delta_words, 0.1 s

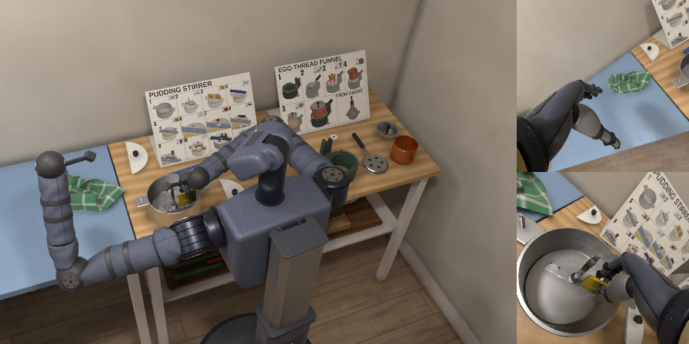R -173 1451 1266, -1 100 4, -36 -4 93, 1, tips 16 38 124, 27 53 125, 6 54 125, -10 43 56, -22 42 51. L -503 1188 1046, 0 100 0, 45 0 -89, 96, tips 15 12 123, 21 -106 124, 4 -106 125, -13 -107 122, -28 -104 102. Base. Camera 1520, 4 72 69, 100 -6 0

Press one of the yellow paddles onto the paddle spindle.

R right 1 up 2 tipaway 0 close 1t504535481i493484492m499483490r500500500l500500500 L right 1
